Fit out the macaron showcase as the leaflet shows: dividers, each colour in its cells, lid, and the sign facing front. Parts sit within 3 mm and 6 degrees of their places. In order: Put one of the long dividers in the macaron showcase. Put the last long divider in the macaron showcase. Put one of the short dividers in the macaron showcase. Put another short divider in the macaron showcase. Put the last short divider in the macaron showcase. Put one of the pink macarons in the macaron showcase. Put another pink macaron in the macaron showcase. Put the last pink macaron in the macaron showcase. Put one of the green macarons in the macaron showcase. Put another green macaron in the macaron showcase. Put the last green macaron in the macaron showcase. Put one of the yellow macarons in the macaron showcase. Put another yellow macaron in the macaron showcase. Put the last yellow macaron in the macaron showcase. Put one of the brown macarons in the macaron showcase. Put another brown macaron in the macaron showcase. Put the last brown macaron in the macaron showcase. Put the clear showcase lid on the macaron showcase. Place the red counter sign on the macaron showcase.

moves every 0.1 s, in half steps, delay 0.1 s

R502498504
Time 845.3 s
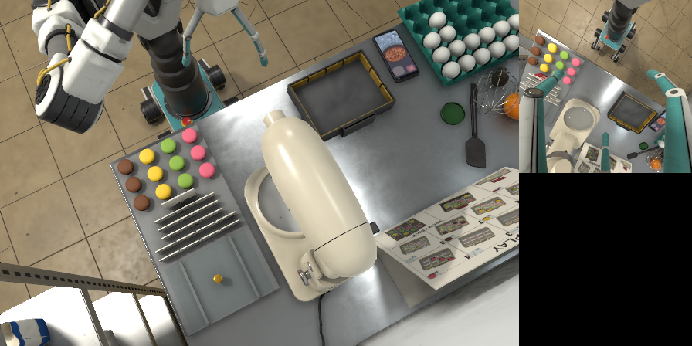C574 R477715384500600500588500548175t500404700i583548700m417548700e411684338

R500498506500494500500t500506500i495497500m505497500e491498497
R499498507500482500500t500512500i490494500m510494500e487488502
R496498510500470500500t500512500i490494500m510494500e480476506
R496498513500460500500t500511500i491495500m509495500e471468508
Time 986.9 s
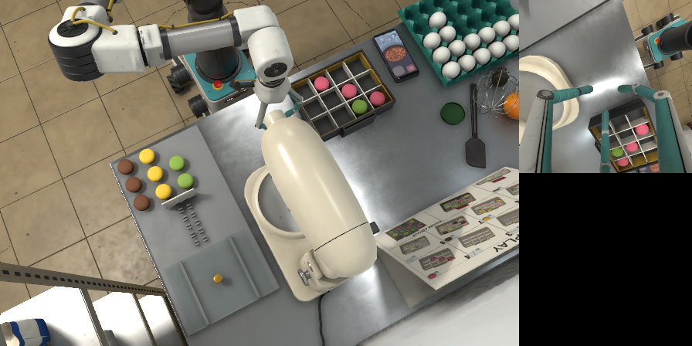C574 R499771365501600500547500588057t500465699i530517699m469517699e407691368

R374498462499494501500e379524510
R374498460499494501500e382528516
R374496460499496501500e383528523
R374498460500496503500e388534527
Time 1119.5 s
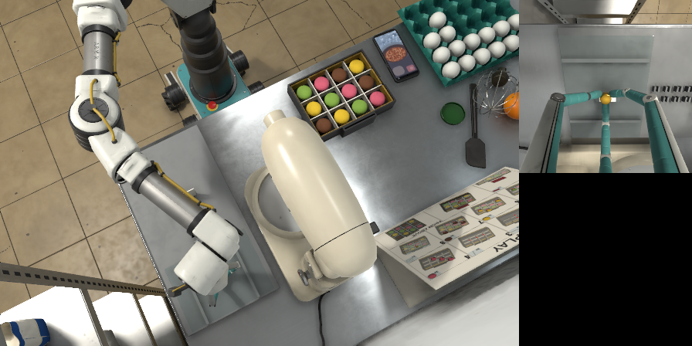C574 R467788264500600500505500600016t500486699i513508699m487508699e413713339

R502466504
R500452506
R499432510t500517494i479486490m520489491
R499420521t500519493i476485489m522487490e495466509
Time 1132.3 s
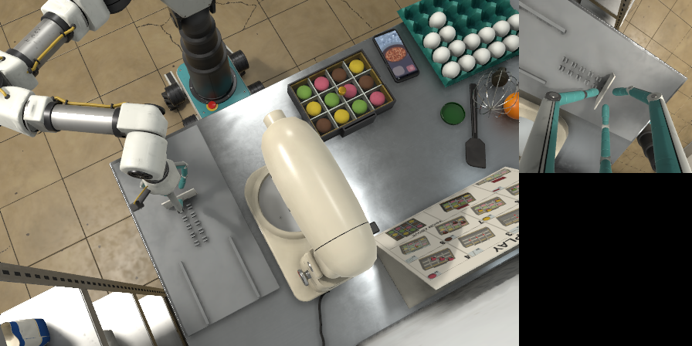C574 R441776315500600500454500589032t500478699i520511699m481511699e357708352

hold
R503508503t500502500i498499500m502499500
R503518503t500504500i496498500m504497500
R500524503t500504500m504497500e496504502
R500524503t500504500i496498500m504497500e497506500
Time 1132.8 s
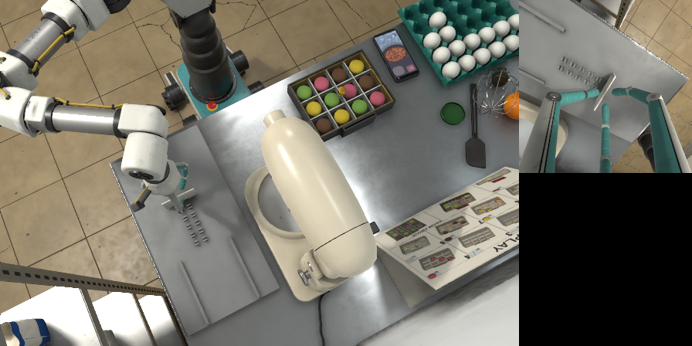C574 R441777315500600500454500589027t500480699i518510699m483510699e357708352

R500518503t500504500i496498500
R502514504i496497499m505498499
Rt500510497i488493495m513493495
Rt500502499i497498499m503498499
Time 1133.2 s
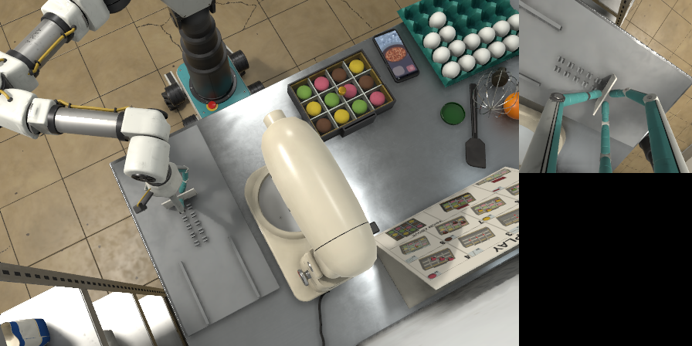C574 R441781315500600500454500589016t500485699i513507699m488507699e357709352

Rt500498501i503502502m496502502
R500498503t500495502i507504503m492504503
Rt500498501i504502501m496503501
Ri500500501m501500500
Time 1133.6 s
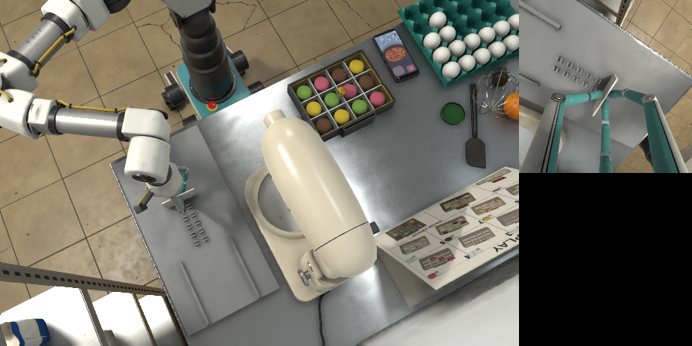C574 R441782315500600500455500589014t500486699i512507699m489506699e356709352

Rt500505500i496498500m504498500
hold
Rt500505500i495497500m504497500
Rt500505500i496497500m504497500
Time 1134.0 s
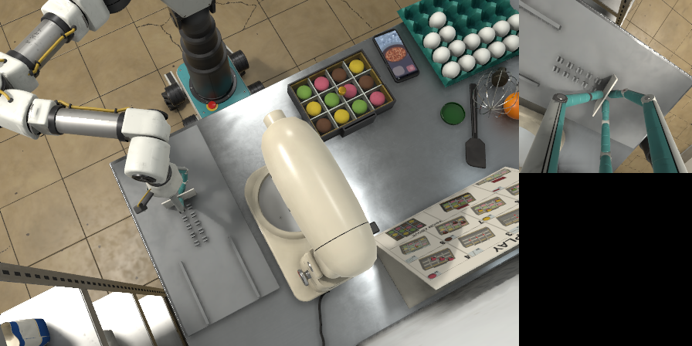C574 R441782315500600500454500589009t500489699i510506699m491506699e356709352

Rt500505500i496497500m504497500
Rt500499500i495497500m500499500
Rt500502499i498498499m502498499
Rt500511496i491494495m511493495
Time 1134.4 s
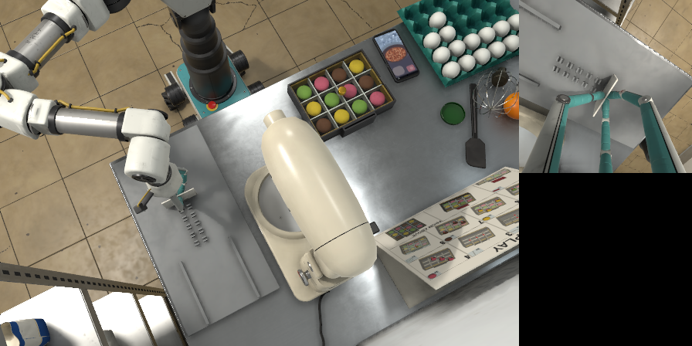C574 R441782315500600500454500589004t500491700i506504700m493504700e356709352

Rt500518493i482489490m520489490
Rt500521491i476485487m524485487
Ri477485488m522485488
hold
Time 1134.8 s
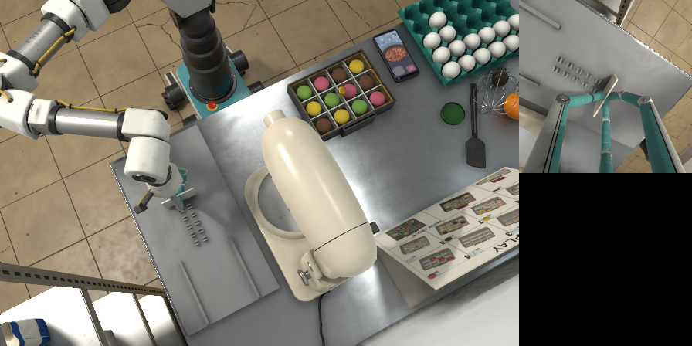C574 R441782315500600500454500589000t500493699i504504699m496504699e356709352

Ri479486489
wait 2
R502490504
R502480504
R501466501
R503450503
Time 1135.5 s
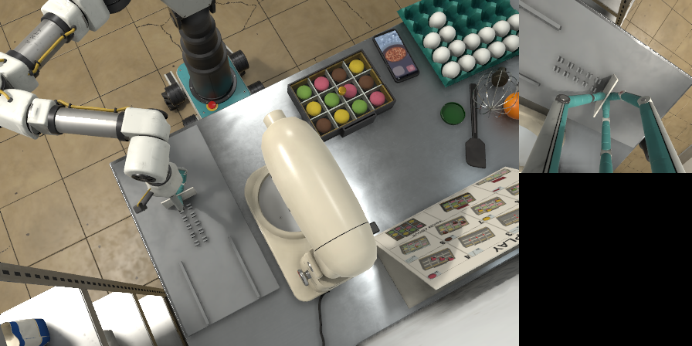C574 R441781316500600500454500589000t500493699i504504699m496504699e356709352

R506430505
R513418515e511468502
R537424540499500501500e524462498
R563440564e542462490
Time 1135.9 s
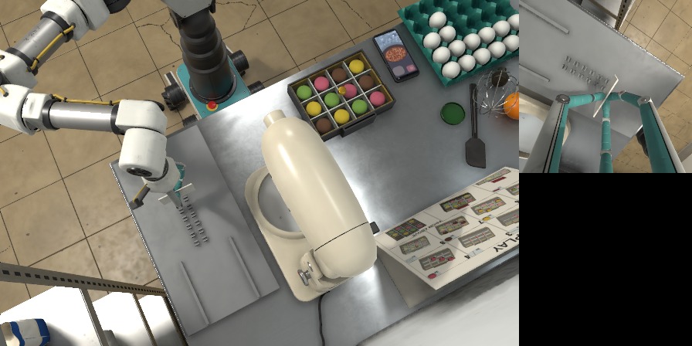C574 R442771316500600500455500589000t500494699i504504699m496504699e357705352

R584462586499500504500e556464484
R593482594e563466482
R597490598500500503500e571466482
R597494598500500503500e577464484
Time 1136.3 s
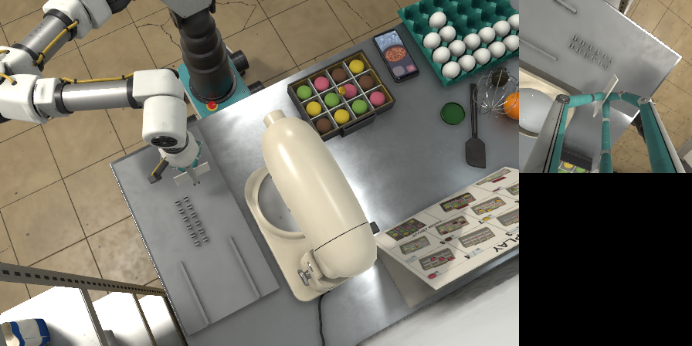C574 R454763329498600499454500589000t500494699i504504699m496504699e367698350

R597494598
R597496598500500503500
R597496598500500503500e596472491
R599496597500500503500e603468497
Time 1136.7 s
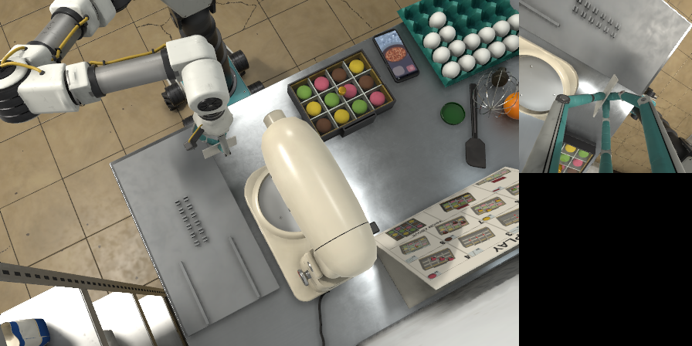C574 R471762345496600499455500589000t500494699i504504699m496504699e383691347

R604494588e612470503
R611494578500500503500e618472508
R620494559e625482512
R627494539500500503500e629492516
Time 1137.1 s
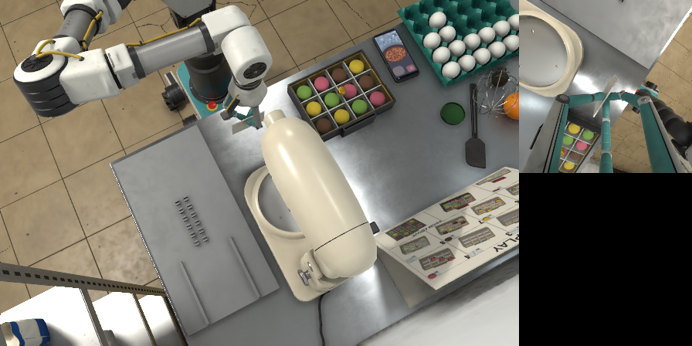C574 R489762361494600498454499589000t500494699i504504699m496504699e403685348

R632494522e630500522
R635494513499500501500
R635496508499500501500
R635496505499500501500e630520542
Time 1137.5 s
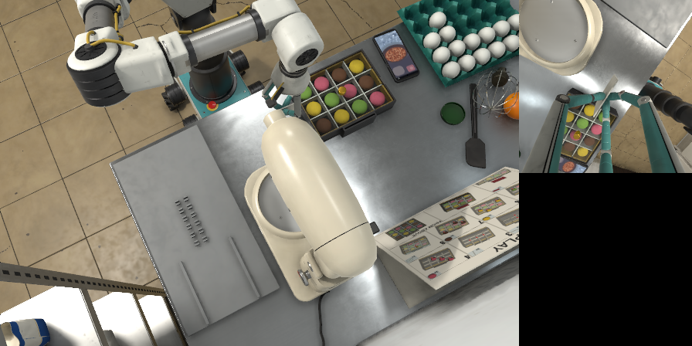C574 R512761366492600499455498589000t500494699i504504699m496504699e428684352

R635496505499500501500e627522552
R635494505e628526562
R630496506497500500500e626532570
R620498505497500500500e619534578
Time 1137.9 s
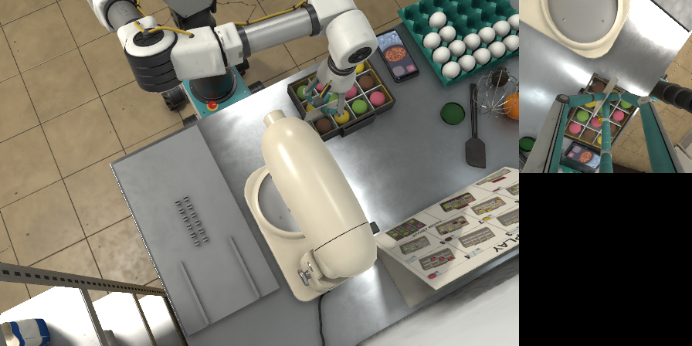C574 R536760366490599499455497589000t500494699i504504699m496504699e451688361

R605502504497500500500
R585508505
R560516503
R535524503
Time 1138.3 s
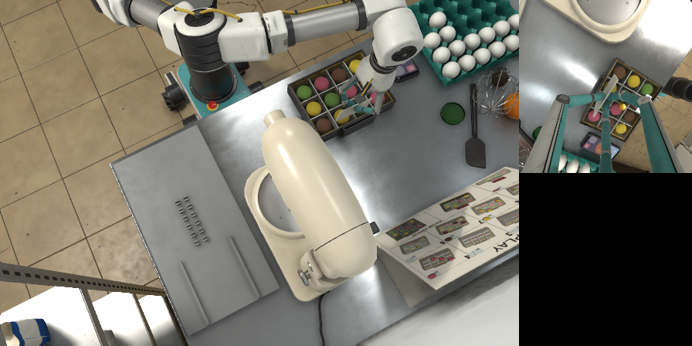C574 R555761367489599498455497589000t500494699i504504699m496504699e471694375

R516526501
R506526500
R500520500
R499514501
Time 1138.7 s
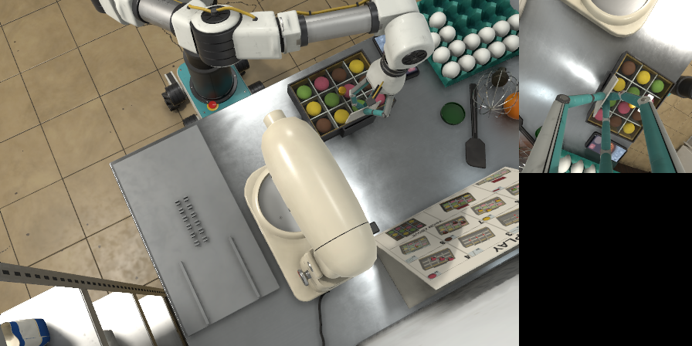C574 R560766366489599498455497589000t500494699i504504699m496504699e476698378

R497506503
hold
hold
hold
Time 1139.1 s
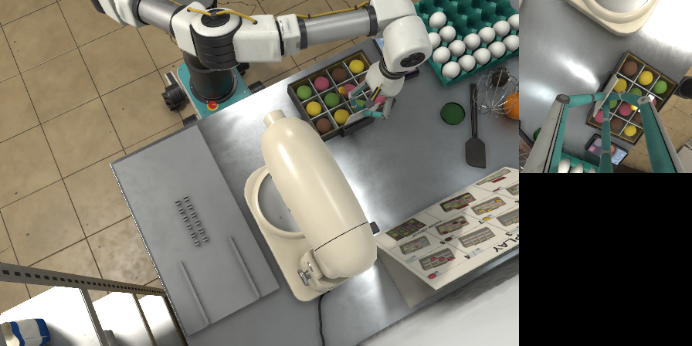C574 R560768366490599497455498589000t500494699i504504699m496504699e476699377

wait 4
R496500502
R496504502499498499500
R494508500497498497500
R496512502
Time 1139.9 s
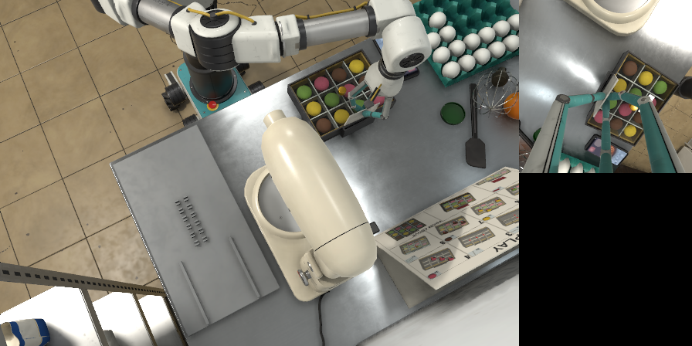C574 R560768366490599497455498589000t500494699i504504699m496504699e475699376

R497512503e498504496
R500510503t501519492i480485489m522484488e499504501
R499508501e504504501
R500504500e504508501
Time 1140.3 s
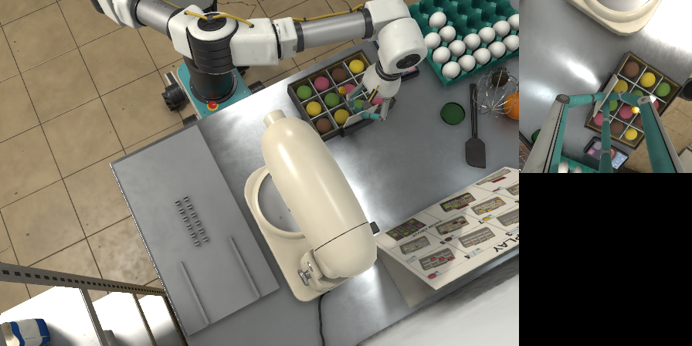C574 R560771366491600496454499589000t500494699i504504699m496504699e474699375

R503504497e506508505
R504502496
R506502497
R504502501
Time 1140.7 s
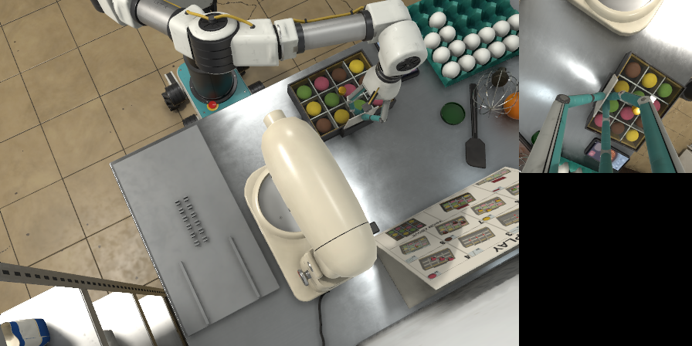C574 R560771365491600496454499589000t500493699i504504699m496504699e474700375

R505502507i478486488m522486488
R505500510
R503502511500500497500
R499504507504500493500
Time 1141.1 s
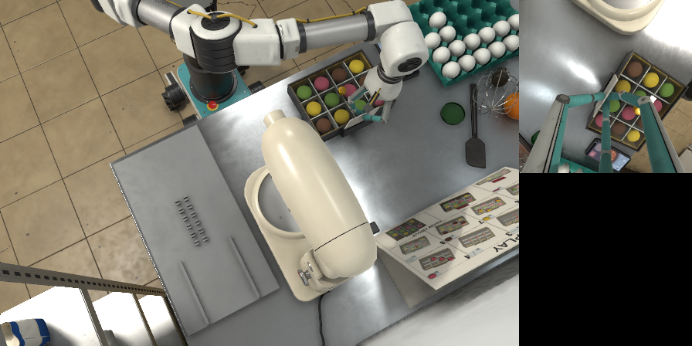C574 R561772366491600496454499589000t500494699i504504699m496504699e475700376

R493506502505500488500
R489508498507500487500
R489508498507500487500
R490508499507500490500
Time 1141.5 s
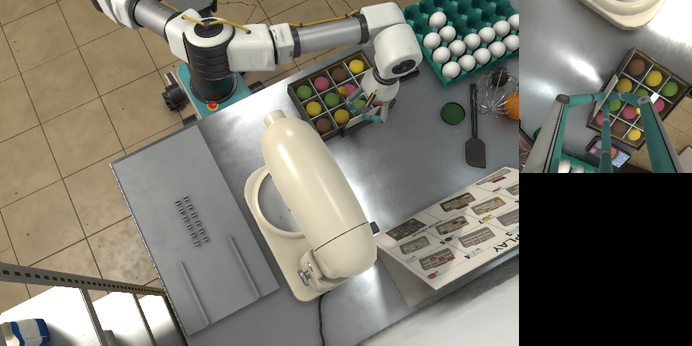C574 R561774366496600499454500589000t500494699i504504699m496504699e471700371

R493508499
R494508500
hold
hold
